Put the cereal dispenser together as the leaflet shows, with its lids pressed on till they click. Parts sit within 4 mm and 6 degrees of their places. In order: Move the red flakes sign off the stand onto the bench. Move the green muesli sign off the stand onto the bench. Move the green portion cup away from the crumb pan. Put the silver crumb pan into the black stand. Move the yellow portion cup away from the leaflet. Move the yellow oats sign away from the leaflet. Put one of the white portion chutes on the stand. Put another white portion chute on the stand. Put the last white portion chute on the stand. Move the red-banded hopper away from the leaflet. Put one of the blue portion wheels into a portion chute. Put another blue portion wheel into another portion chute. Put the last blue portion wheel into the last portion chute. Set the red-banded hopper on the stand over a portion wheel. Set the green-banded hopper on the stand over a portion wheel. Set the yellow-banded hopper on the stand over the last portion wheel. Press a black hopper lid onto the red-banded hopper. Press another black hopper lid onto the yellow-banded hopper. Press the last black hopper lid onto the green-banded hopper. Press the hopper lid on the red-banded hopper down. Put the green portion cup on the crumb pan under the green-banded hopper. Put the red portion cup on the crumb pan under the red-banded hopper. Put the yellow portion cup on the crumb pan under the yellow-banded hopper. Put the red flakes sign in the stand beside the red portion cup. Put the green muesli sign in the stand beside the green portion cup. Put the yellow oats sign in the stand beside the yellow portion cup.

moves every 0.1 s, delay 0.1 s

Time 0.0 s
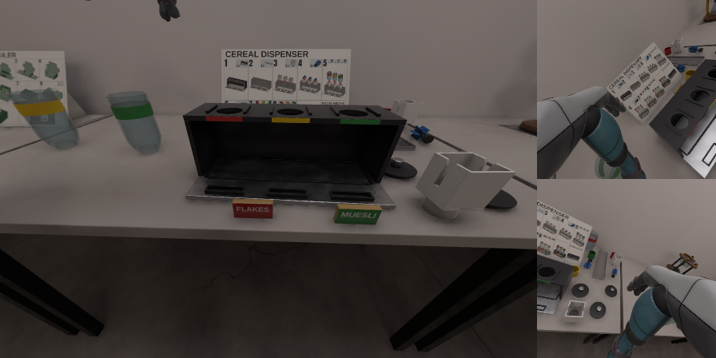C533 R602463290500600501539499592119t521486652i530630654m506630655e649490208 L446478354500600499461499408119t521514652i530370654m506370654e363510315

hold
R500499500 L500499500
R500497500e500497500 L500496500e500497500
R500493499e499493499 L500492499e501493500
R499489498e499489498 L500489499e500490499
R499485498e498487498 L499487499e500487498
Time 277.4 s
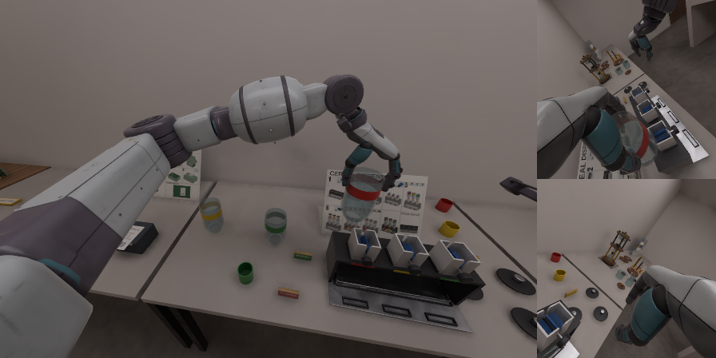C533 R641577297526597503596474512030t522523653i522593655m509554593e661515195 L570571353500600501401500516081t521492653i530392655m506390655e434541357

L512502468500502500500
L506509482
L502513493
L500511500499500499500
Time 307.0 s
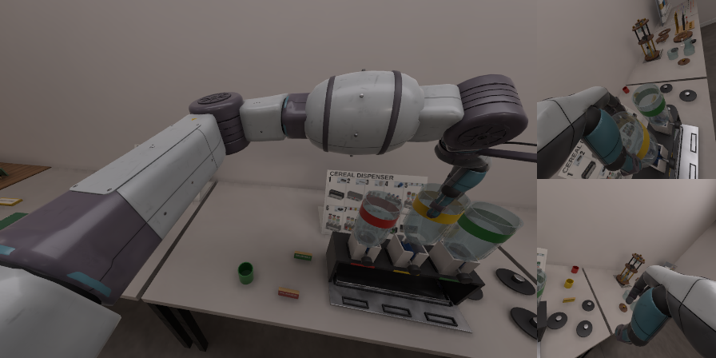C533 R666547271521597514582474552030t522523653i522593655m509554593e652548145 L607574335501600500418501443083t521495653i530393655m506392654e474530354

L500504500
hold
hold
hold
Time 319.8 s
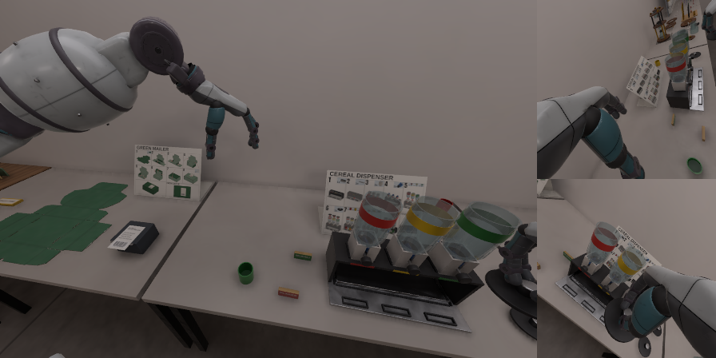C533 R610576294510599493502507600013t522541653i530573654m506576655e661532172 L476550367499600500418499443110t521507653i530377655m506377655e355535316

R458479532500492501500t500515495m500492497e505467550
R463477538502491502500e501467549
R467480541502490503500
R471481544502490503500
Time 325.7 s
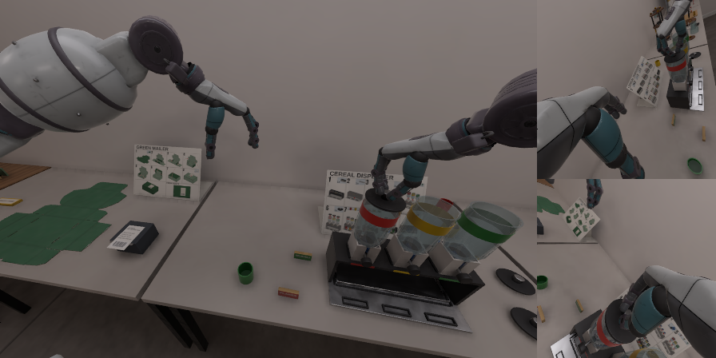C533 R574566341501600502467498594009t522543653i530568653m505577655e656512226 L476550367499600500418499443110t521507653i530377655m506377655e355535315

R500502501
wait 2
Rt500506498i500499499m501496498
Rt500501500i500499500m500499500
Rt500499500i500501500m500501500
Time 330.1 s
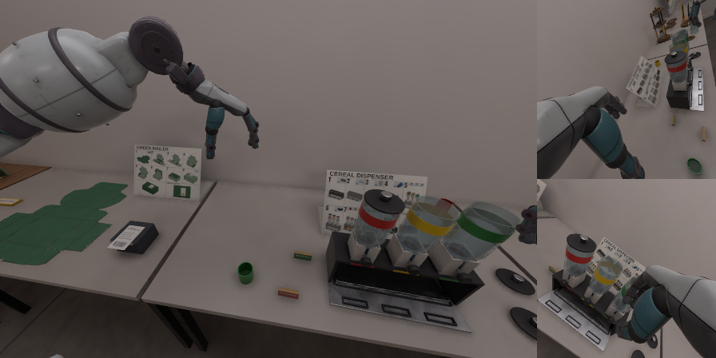C533 R630568300500600501507499600041t521527654i530588654m506589655e660536166 L476550367499600500418499443110t521507653i530377655m506377655e355535315

R553515491500513499500
R551523494500513500500
R548529497500513500500
R543536500499513499500
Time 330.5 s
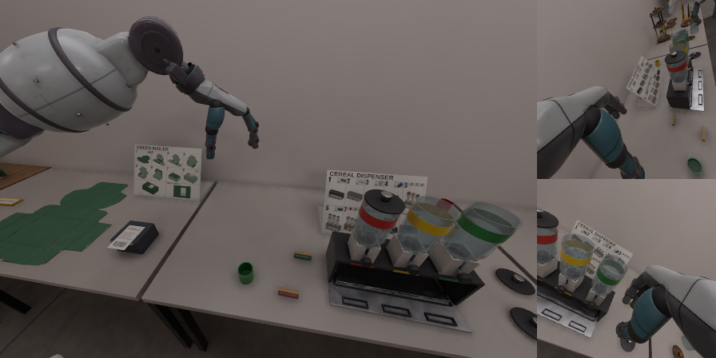C533 R655577296500600501528499596041t521527654i530588654m506589655e657541157 L476550367499600500418499443110t521507653i530377655m506377655e355535315

R540539503499512499500
R537542506500512499500
R535544507500512499500
R533546508500512499500
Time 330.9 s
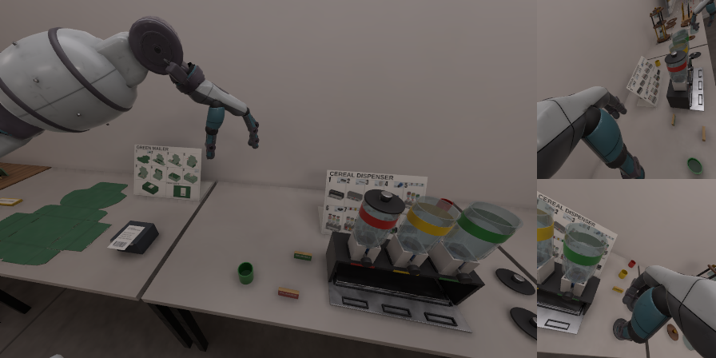C533 R671595297499600499545501589041t521527654i530588654m506589655e658542159 L476550367499600500418499443110t521507653i530377655m506377655e355535315

R531547508501511499500
R531548508501511499500
R531547509500510499500e506497520
R530547509500509499500e507496523
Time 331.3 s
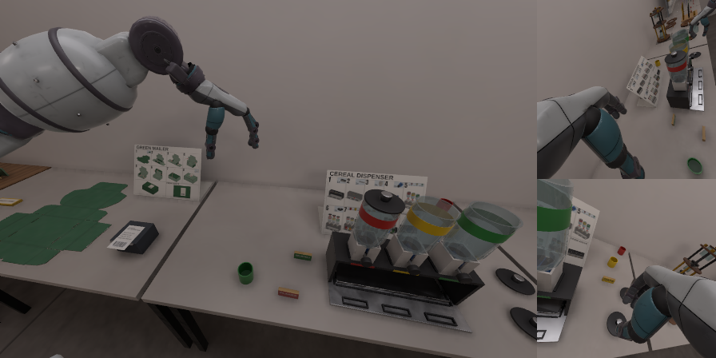C533 R683612300499600500557501582041t521527654i530588654m506589655e659543163 L476550367499600500418499443110t521507653i530377655m506377655e355535315

R530546509501509498500e507496526
R529549508501508499500
R528545509501507499500
R523543506500505499500
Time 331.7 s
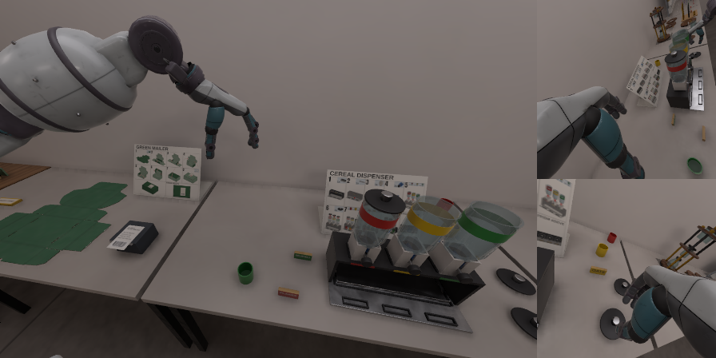C533 R696631303499600499567501574041t521527654i530588654m506589655e662541173 L476549367499600500418499443110t521507653i530377655m506377655e355535315

R516538505500503499500
R509530503
R502522502501501499500
R499512501
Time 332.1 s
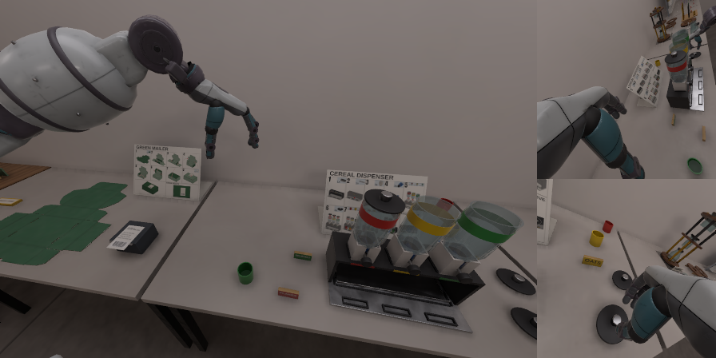C533 R702647305500600499570501571041t521527654i530588654m506589655e663543183 L476549367499600500418499443110t521507653i530377655m506377655e355535315

R499504501
hold
hold
hold
R500507501
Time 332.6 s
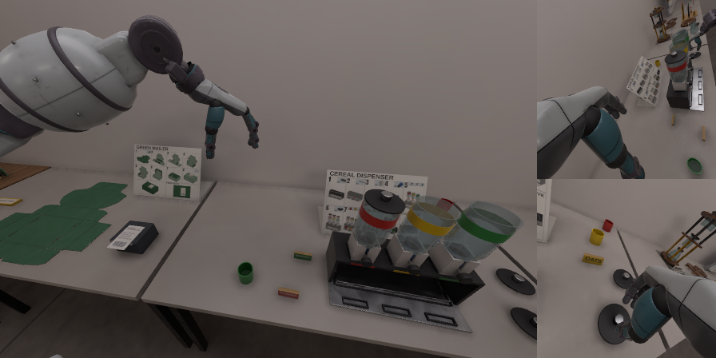C533 R702648305500600500570500571041t521527654i530588654m506589655e663544184 L476549367499600500418499443110t521507653i530377655m506377655e355535315

R501515501
R501520500
R500521500
R500518500
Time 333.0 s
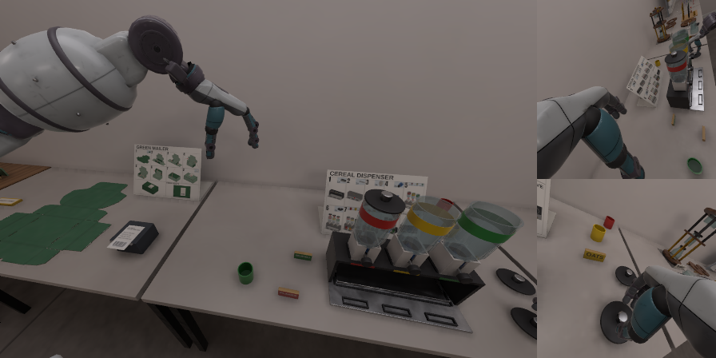C533 R702654305500600500570500571041t521527654i530588654m506589655e663545186 L476549367499600500418499443110t521507653i530377655m506377655e355535315

R500514500
R500507500
hold
hold
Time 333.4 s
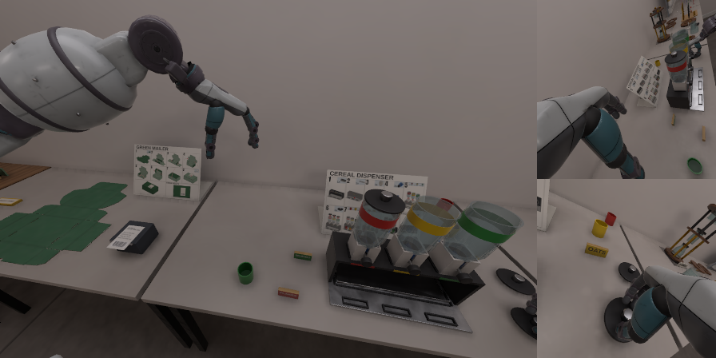C533 R702659305500600500570500571041t521527654i530588654m506589655e663547188 L476549367499600500418499443110t521507653i530377655m506377655e355535315

Rt500504500m500498500
Rt500508500i500497501m500495500
Rm500495500
Rt500506499i500496500m500494500
Rt500506500i500494500m500494500
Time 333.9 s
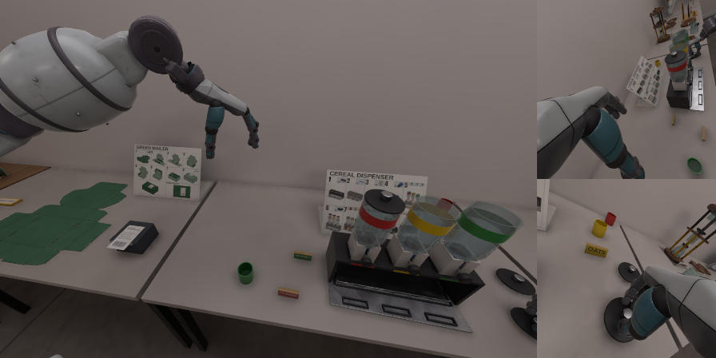C533 R702659305500600500570500571029t521535654i530585655m506584655e663547188 L476549367499600500418499443110t521507653i530377655m506377655e355535315

Rt500505500i500494500m500494500
Rt500504500i500495500m500494500
Rt500505500i500494500m500494500
Rt500501500i500494500m500499500
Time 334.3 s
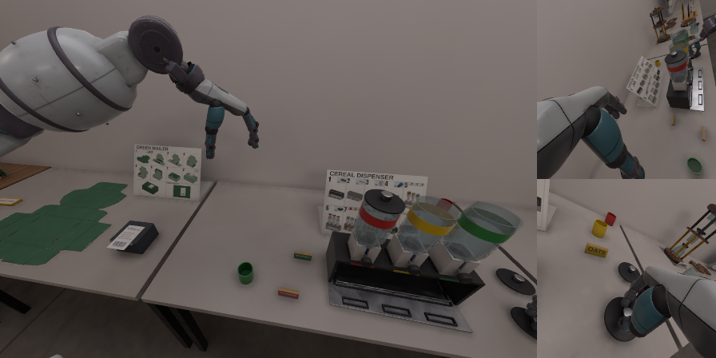C533 R702659305500600500570500571019t521539654i530579655m506578655e663547188 L476549367499600500418499443110t521507653i530377655m506377655e355535315

Ri500494499
Rt500503499i500498500m500497499
Rt501511497i499495498m500495498
Rt501517495i499492497m500493497
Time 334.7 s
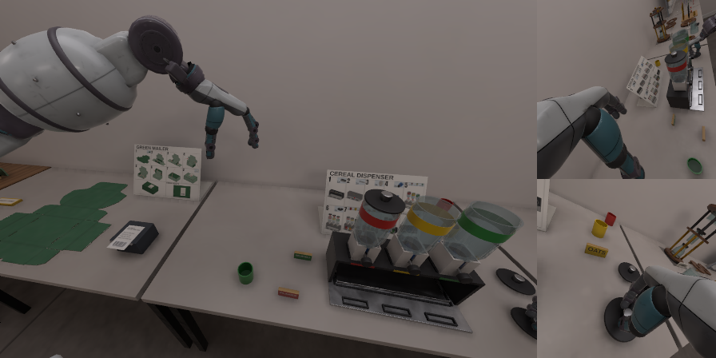C533 R702659305500600500570500571017t521539654i530575655m506577655e663547188 L476549367499600500418499443110t521507653i530377655m506377655e355535315

Rt501517495i499491497
Rm501494498
hold
hold
R500489500
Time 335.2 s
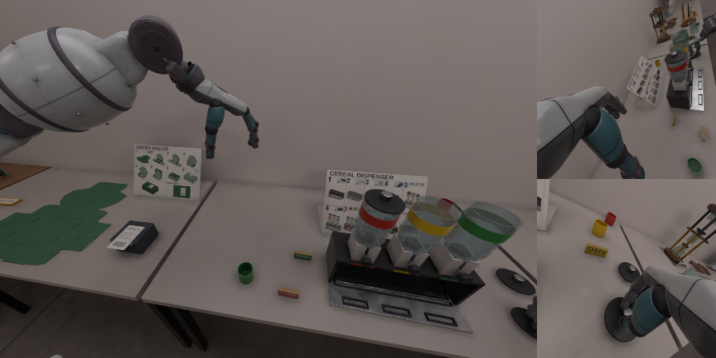C533 R702659305500600500570500571014t521541653i530575655m506577655e663547188 L476549367499600500418499443110t521507653i530377655m506377655e355535315

R499476500
R496461502500499500500i500491497
R491452504500497500500t501515496
R487447504500496500500t501516495
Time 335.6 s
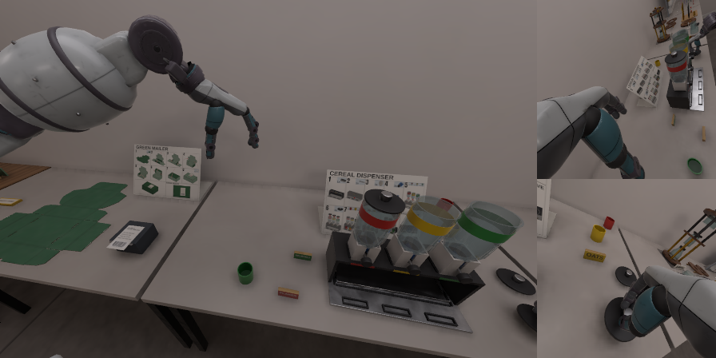C533 R701647306500600500569500572014t521541653i530575655m506577655e663544182 L476549367499600500418499443110t521507653i530377655m506377655e355535315

R485447505500495500500t502518495i500490497m500492497
R485447506499494501500t502520494i499489496
R484447507499493501500i499488496
R483447506500492501500m501491497
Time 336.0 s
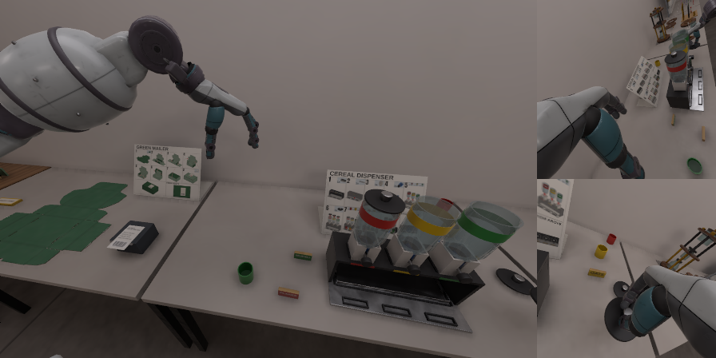C533 R695625308501600500564500577013t521542653i530574654m505577655e662541175 L476549367499600500418499443110t521507653i530377655m506377655e355535315

R482447506500491500500
R483446506500491500500e500489495
R483447506500491501500e499489498 L500500500
R482446507500490501500
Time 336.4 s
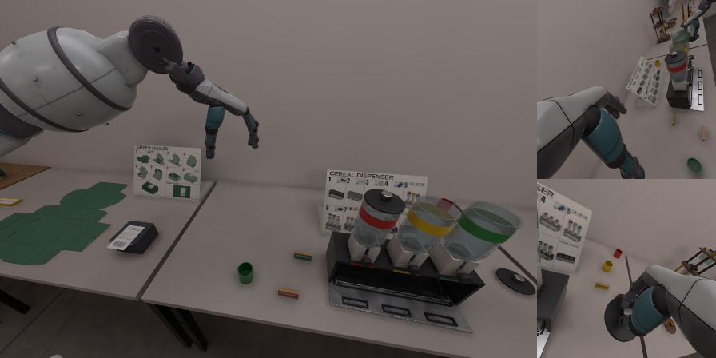C533 R688606309501600500555499584013t521541653i530574654m505577655e661539173 L476549367499600500418499443110t521507653i530377655m506377655e355535315

R482447507499490501500
R482447507499490500500
R481447507500490500500
R479448507500490501500
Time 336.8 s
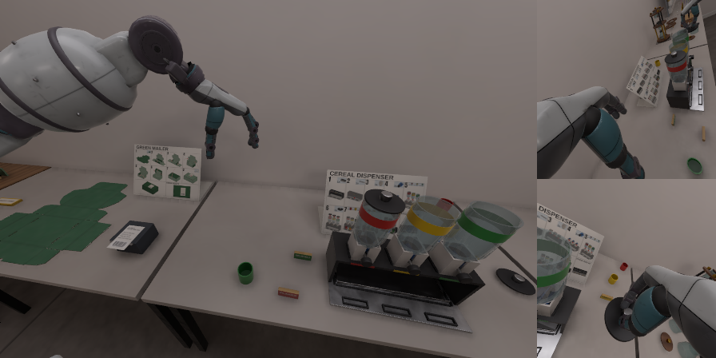C533 R681583312501600500542499591013t521541653i530574654m505577655e661535173 L476549367499600500418499443110t521507653i530377655m506377655e355535315

R477449508500489501500
R473452510499489501500e500483514
R468456512499490500500
R461463514500490500500
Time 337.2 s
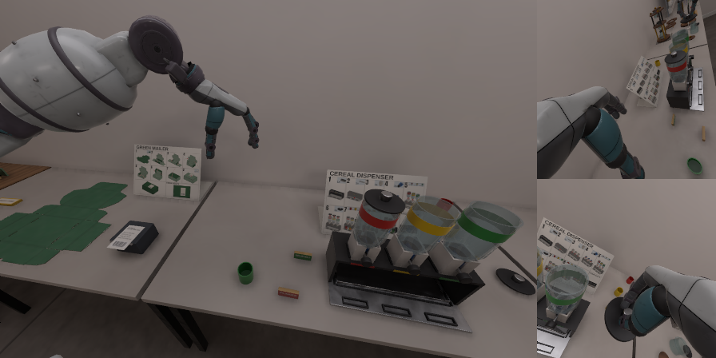C533 R669560315501600500526500597012t522542653i530572654m505577656e662529179 L476549367499600500418499443110t521507653i530377655m506377655e355535316

R455473515500490500500t500516495i500495498
R451485516500491501500t500517494i500496498m501489495
R449494517500491501500t499515495i500497499m501490496e500488520
R447501517500491501500t499517494i500496498m501489495e499486520
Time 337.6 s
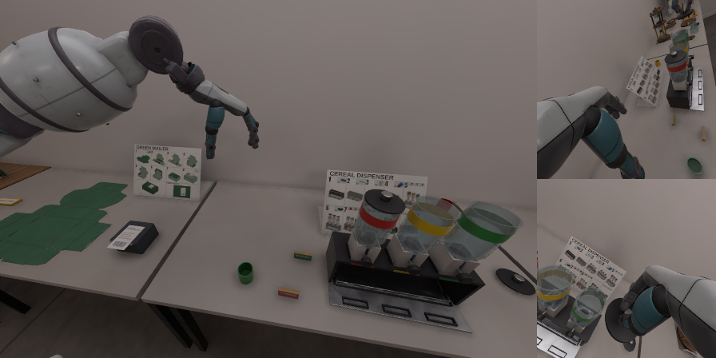C533 R650550322501600501513499599010t523543653i530570653m505578656e662524187 L476550367499600500418499443110t521507653i530377655m506377655e355535315

R447502517500492500500t499515495i500496499m501489495 Le499498499
R447504517500492501500t498513496i499497499m501490495
R447503517500492501500t498514495i499496499m501489495
R448507516500494501500t499516494i499495498m501488495
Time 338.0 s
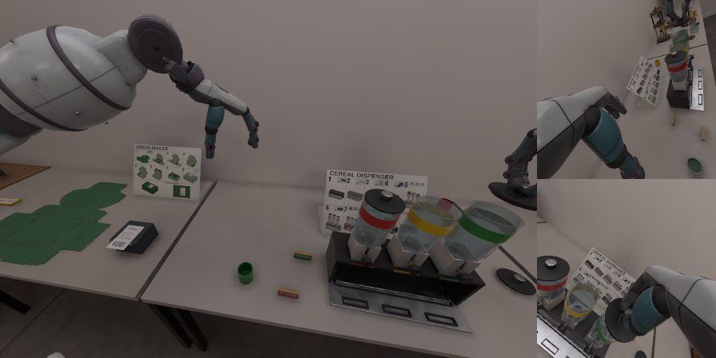C533 R630550328501600501502499600010t523544653i530570653m505578656e661519193 L476549367499600500418499443110t521507653i530377655m506377655e355534315

R450508516501495500500t498514496i500496499m501489496
R458513514501496500500t498512496i500498499
R469518510500497501500t498514495i500497499m501489495e498497518
R483520505500498501500t499517495i500495499m501488495e499500510
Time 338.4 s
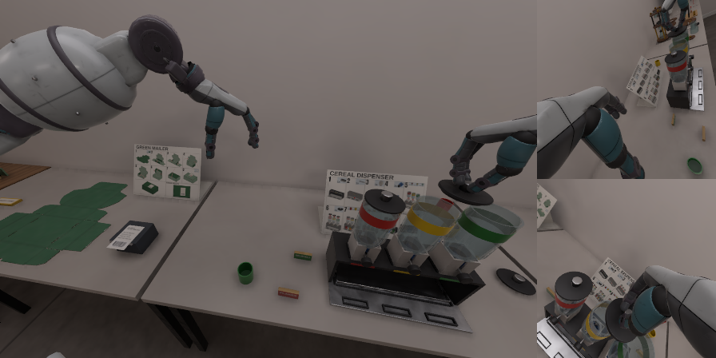C533 R609554334501600501494499600010t522543653i530570653m505578656e661516205 L476549367499600500418499443110t521507653i530377655m506377655e355534315

R495518502t498514495i500497499
R500512500t498512496i500498499m501489495
R501505499
Ri499499500
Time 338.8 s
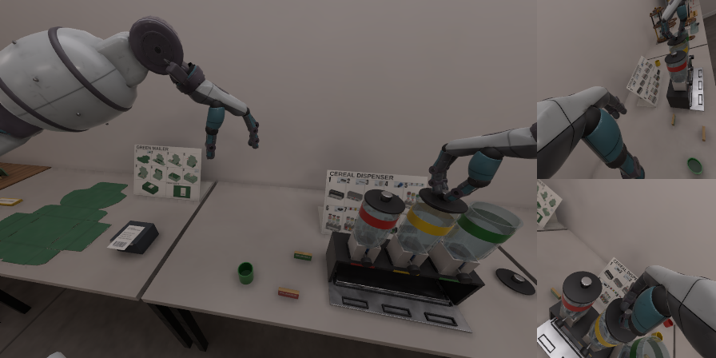C533 R605562336501600501492499600010t522543653i530570653m506578655e661517208 L476550367499600500418499443110t521507653i530377655m506377655e355535315

hold
hold
hold
hold
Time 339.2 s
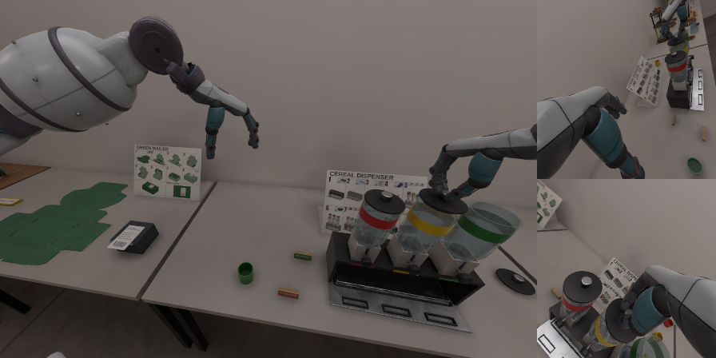C533 R605562336501600501492499600011t522543653i530571654m506578655e661518208 L476550367499600500418499443110t521507653i530377655m506377655e355535315

hold
hold
R499503500
R499505499
R500506499t497512496
